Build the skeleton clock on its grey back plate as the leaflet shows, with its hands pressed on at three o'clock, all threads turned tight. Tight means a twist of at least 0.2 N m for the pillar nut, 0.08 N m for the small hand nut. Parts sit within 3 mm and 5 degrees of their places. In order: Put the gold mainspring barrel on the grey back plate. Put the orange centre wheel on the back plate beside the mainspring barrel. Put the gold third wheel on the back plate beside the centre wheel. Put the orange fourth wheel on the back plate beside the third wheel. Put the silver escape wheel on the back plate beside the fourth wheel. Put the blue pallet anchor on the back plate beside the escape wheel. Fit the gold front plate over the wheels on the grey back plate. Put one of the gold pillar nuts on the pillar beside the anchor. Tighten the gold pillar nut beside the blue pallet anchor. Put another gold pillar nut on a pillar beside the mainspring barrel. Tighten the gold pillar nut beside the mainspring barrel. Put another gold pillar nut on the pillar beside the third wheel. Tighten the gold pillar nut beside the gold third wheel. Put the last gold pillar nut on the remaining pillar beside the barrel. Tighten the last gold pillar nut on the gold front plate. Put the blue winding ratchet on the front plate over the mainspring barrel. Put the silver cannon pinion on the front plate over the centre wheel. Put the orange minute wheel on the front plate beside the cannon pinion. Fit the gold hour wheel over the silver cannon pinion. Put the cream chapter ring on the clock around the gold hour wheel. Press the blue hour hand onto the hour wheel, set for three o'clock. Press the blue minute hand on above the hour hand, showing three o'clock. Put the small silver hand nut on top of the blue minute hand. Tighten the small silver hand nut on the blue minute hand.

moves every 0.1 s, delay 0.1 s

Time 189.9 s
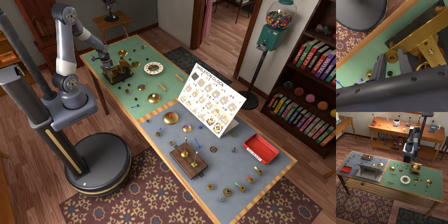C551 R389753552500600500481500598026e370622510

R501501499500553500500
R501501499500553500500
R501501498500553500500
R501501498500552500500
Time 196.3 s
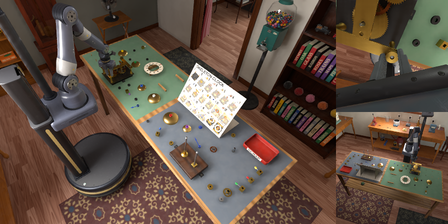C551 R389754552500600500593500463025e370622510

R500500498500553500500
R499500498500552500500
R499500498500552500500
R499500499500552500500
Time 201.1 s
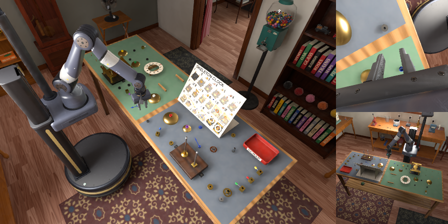C551 R460752465500600500410500457034e405631469

R535506458500495500500
R534505458500495500500
R535506457500495500500
R536506457499496499500
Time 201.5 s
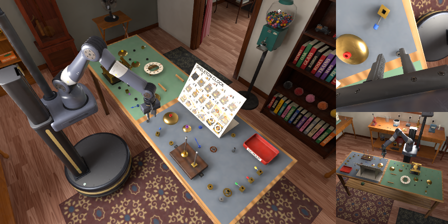C551 R475754447500600501413500450034e414641459

R536506457499496499500
R536505458500495500500
R536506457500495500500
R536506458500495499500
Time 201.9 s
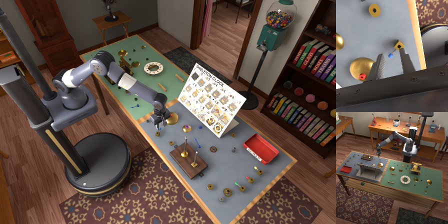C551 R490757429499600501417500444034e422655450

R532504463499496499500
R527503469499497499500
R520502480500498499500
R511502489
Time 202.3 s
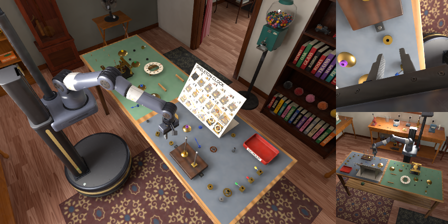C551 R501758415500600500420500439034e429672442

hold
hold
R505511498
R507522499
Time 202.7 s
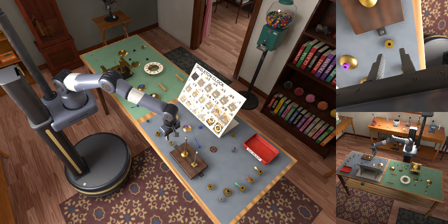C551 R502759414500600500421500439034e429676441

R508530499499500500500
R508531498
R507527498
R506520498
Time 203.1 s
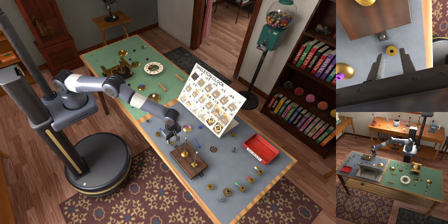C551 R504771414500600499421500439034e432684441

R505515498
R504513497
R503509497
hold
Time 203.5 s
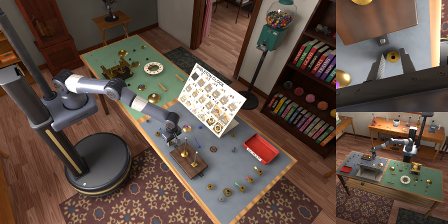C551 R504776414500600499421500439034e433689441

hold
hold
R504502498500500500485
hold
hold
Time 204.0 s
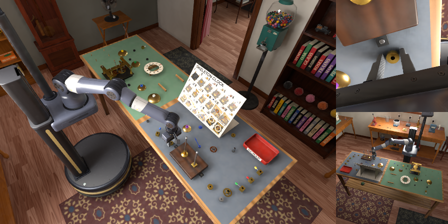C551 R504776414500600499421500439030e433690441

R503502498
hold
R503502498501500500492
hold
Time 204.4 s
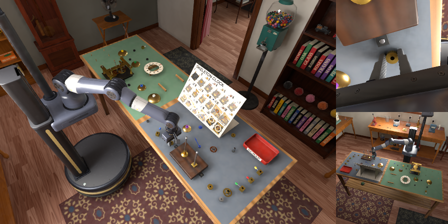C551 R504777414501600499421500439026e433689441

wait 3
R503503498
hold
hold
R502490498
R502476499
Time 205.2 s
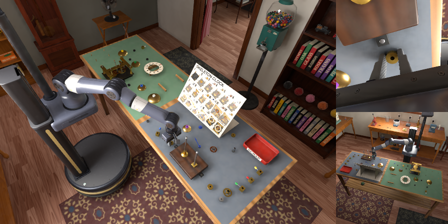C551 R504776415501600500421500439025e433689441

R501460502500499500500
R497455508500496501500
R491465520500490501500
R485482532500484501500
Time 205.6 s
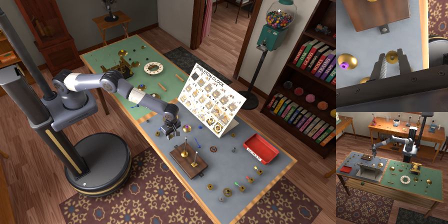C551 R502759418501600499424500436025e430677442

R481492539500481501500
R480496540501481501500
R481498540501480500500
R481498539501481500500
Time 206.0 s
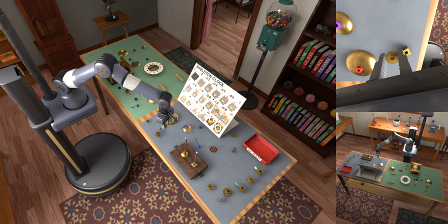C551 R494755435500600500444500417025e426659451

R481497539500481501500
R481497539500481501500
R481498540501481501500
R481498540501481501500
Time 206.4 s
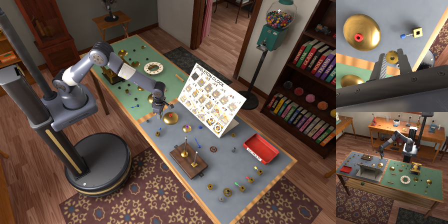C551 R485754452500600499470499404025e421648460

R481497539501481500500
R480497540500481500500
R481497539500481500500
R481497540501481501500
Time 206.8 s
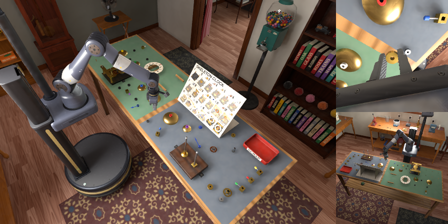C551 R477752470500600499499499400025e415641469

R481497539501481501500
R481497539500481500500
R481497540500481500500
R481497540501481500500
